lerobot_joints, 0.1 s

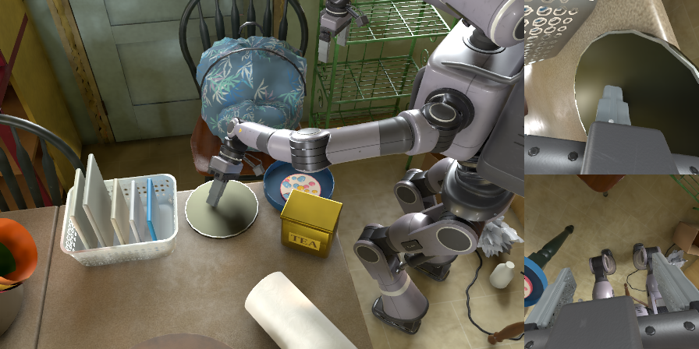R joints 102 0 -80 70 -82 103 -109, 447 26 992, 0 0 -100, 0 -100 0, 94. L joints 93 53 -122 75 60 -83 34, 485 557 783, -3 69 -73, 3 -73 -69, 0. Torso joints 286. Camera -112 1125 1823, 40 -53 -75, -80 -60 -1
{"right_j1.pos": 102.0, "right_j2.pos": 0.1, "right_j3.pos": -80.1, "right_j4.pos": 69.7, "right_j5.pos": -82.0, "right_j6.pos": 103.3, "right_j7.pos": -108.5, "right_grip.pos": 100, "left_j1.pos": 92.8, "left_j2.pos": 53.2, "left_j3.pos": -121.6, "left_j4.pos": 75.0, "left_j5.pos": 59.9, "left_j6.pos": -83.1, "left_j7.pos": 33.7, "left_grip.pos": 0, "t1.pos": 286.1}

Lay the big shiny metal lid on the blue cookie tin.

{"right_j1.pos": 102.0, "right_j2.pos": 0.2, "right_j3.pos": -80.1, "right_j4.pos": 69.9, "right_j5.pos": -82.0, "right_j6.pos": 103.3, "right_j7.pos": -108.3, "right_grip.pos": 100, "left_j1.pos": 93.3, "left_j2.pos": 49.4, "left_j3.pos": -121.0, "left_j4.pos": 75.7, "left_j5.pos": 58.4, "left_j6.pos": -85.5, "left_j7.pos": 34.6, "left_grip.pos": 43, "t1.pos": 285.9}
